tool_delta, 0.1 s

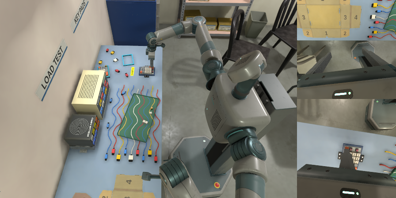R 13 1075 1108, 0 100 0, -5 0 -100, 0. L 68 845 148, 0 100 0, -10 0 100, 128. Base. Camera 1119, -1 81 58, 100 1 0

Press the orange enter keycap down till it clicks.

R500499501500500500500 L500500500500500500500 B500500500
